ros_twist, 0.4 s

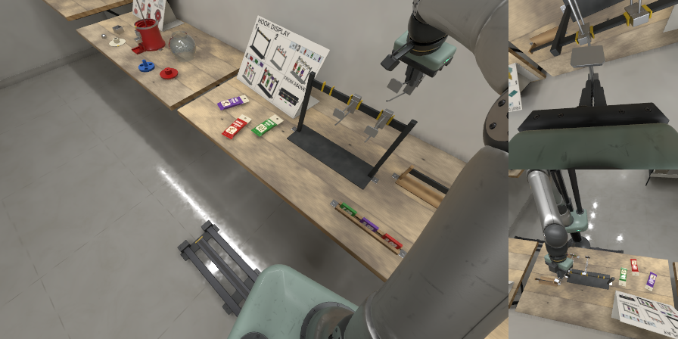R 650 77 357, 43 -23 -87, 48 88 0, 3. Base. Camera -6 185 693, 49 28 -82, 49 -87 0

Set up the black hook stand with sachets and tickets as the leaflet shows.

twist: {linear: {x: 0.001, y: 0.000, z: -0.001}, angular: {x: 0.00, y: 0.00, z: 0.00}}
gripper: {position: 0.000}
cmd_vel: {linear: {x: 0.030, y: 0.114}, angular: {z: 0.496}}
